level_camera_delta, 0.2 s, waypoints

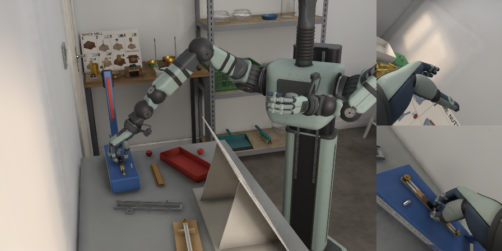R -273 685 1398, -3 100 -1, -97 -3 -26, 12, tips 13 27 105, 20 51 106, 5 51 106, -8 34 56. L 225 399 1191, -97 -17 19, 17 10 98, 81, tips 13 10 103, 18 -89 104, 3 -89 105, -11 -90 102. Base. Camera 755, -1 37 93, 100 4 0

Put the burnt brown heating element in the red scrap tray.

R500500500500500500488t500506499i500493499m500495499r500500499 L500500500500500500500 B500500500
